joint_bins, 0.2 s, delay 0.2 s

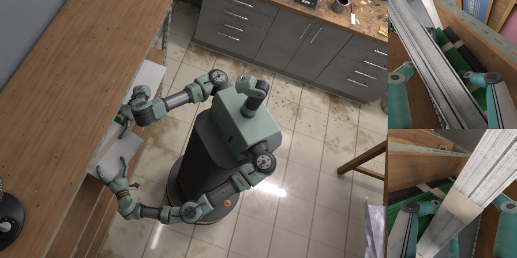R joints 93 -7 134 119 89 143 -29, 529 -294 891, 82 42 -39, 35 19 92, 87, tips 0 -21 141, 56 38 145, -54 37 147. L joints 67 10 -84 46 -43 61 67, 607 -119 889, -3 -96 -26, 1 26 -96, 86, tips 0 19 140, 55 -38 146, -56 -36 146. Torso joints 498. Camera 685 404 2428, -31 -32 -89, -88 45 15

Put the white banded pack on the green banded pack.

128 128 128 128 128 128 128 159 128 119 132 131 132 127 126 131 127 128 128 128 128 128 128 128 156 128 136 132 130 125 128 126 125 128 128
